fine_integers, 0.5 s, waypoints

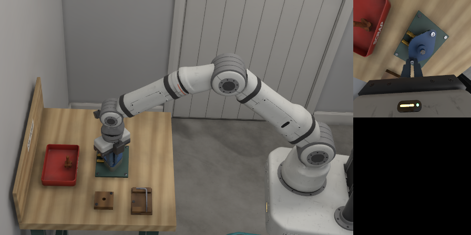R 694 42 55, 0 0 -100, -69 -73 1, 8. Camera 493 1197 1427, 1 -71 -70, -99 -10 9
69391,4192,5481,29133,-11607,-11,770

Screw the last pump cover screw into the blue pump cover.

69328,4186,5443,19726,-24384,-45,0
